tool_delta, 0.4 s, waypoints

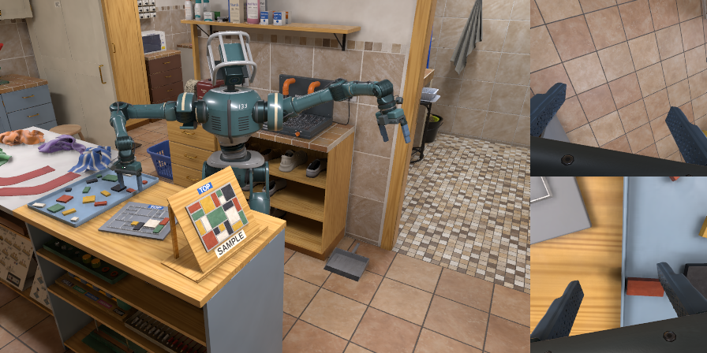R -606 840 1625, 0 100 0, -96 0 28, 82. L 520 573 1515, 34 93 -14, 43 -28 -86, 110. Base. Camera 1756, 0 44 90, 100 0 0

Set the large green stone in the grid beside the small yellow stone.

R408641501501500502503 L500500500 B500500500
